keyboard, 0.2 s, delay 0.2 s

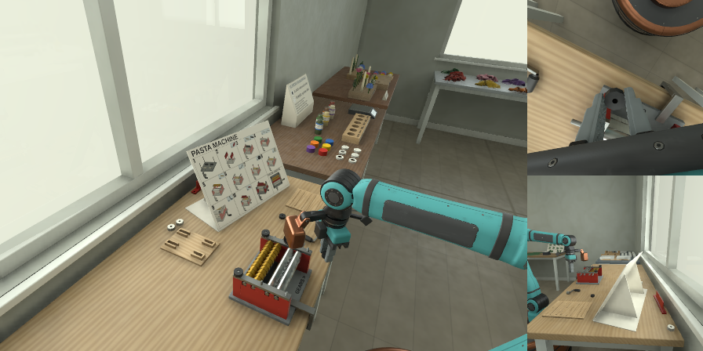R 216 632 617, 0 100 1, 25 1 -97, 24. Base. Camera 740, 3 53 85, 100 -6 0

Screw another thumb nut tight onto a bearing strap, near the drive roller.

> a32 r12 s32 q12 x24
